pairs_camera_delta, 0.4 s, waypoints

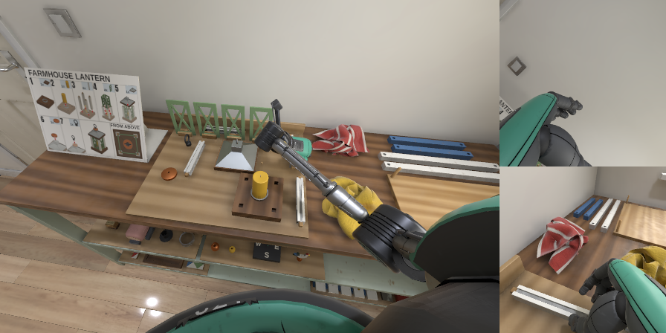R 160 -55 704, 3 16 99, 100 5 -4, 18, tips 15 24 125, 15 70 125, 6 43 74, -10 40 66, -21 39 59. L -400 -234 165, 89 -36 29, 46 73 -50, 96, tips 15 12 123, 21 -106 124, 4 -106 125, -13 -107 122, -28 -104 102. Base. Head -15 49. Camera 578, 1 -64 -77

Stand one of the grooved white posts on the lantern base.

R: position x=-2 y=+26 z=+39 grip=+1 thumb thumb_x=+0 thumb_y=+0 thumb_z=+0 index index_x=+0 index_y=+0 index_z=+0 middle middle_x=+0 middle_y=+0 middle_z=+0 ring ring_x=+0 ring_y=+0 ring_z=+0 little little_x=+0 little_y=+0 little_z=+0
